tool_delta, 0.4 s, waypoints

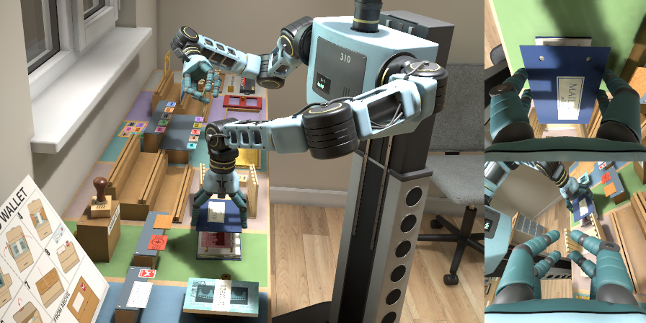R -70 513 1523, 36 45 -82, -77 64 2, 14, tips 18 -15 131, 19 15 131, -19 15 131, -19 -15 131. L -16 716 1197, -1 100 1, -100 -1 -3, 103, tips 19 59 131, 19 -60 132, -19 -61 131, -19 59 132. Base. Camera 795, 2 42 90, 100 -6 0

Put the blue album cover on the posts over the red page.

R500500500500500500499t500499499i500500500m500500500r500500500 L491497536501500500485t500488502i500518503m500519503r500481503 B500500500
